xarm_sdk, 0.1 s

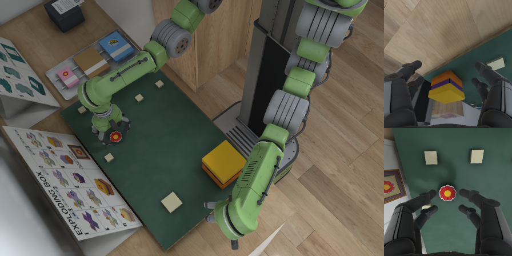R 585 -134 927, -1 1 -100, -100 0 1, 43, tips 18 -30 147, 18 30 147, -18 30 146, -18 -30 147. L 475 323 975, -21 -27 -94, 79 -61 0, 102, tips 18 59 147, 18 -59 147, -18 -59 146, -18 59 147. Base. Camera 727 509 2085, -27 -37 -89, -77 64 -3
right.set_servo_cartesian([584.5, -134.4, 927.1, 179.5, 0.3, -90.0])
right.set_gripper_position(291)
right.move_thumb(18.4, -29.5, 146.5)
right.move_index(18.4, 29.6, 146.7)
right.move_middle(-18.4, 29.9, 146.4)
right.move_ring(-18.4, -29.9, 146.6)
left.set_servo_cartesian([475.2, 323.1, 975.4, 179.9, 20.0, 52.1])
left.set_gripper_position(690)
left.move_thumb(18.4, 58.9, 146.7)
left.move_index(18.4, -59.5, 146.8)
left.move_middle(-18.4, -58.8, 146.3)
left.move_ring(-18.4, 59.3, 146.5)
base.move(0.0, 0.0, 0.0)

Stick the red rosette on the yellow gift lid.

right.set_servo_cartesian([586.7, -137.4, 926.0, 179.9, 0.1, -90.0])
right.set_gripper_position(294)
right.move_thumb(18.4, -28.9, 145.8)
right.move_index(18.4, 30.2, 146.5)
right.move_middle(-18.4, 29.8, 146.1)
right.move_ring(-18.4, -29.9, 146.4)
left.set_servo_cartesian([475.1, 323.1, 975.5, 179.9, 20.1, 52.1])
left.set_gripper_position(689)
left.move_thumb(18.4, 59.0, 146.7)
left.move_index(18.4, -59.1, 146.8)
left.move_middle(-18.4, -58.9, 146.2)
left.move_ring(-18.4, 58.4, 147.0)
base.move(0.1, 0.0, 0.0)
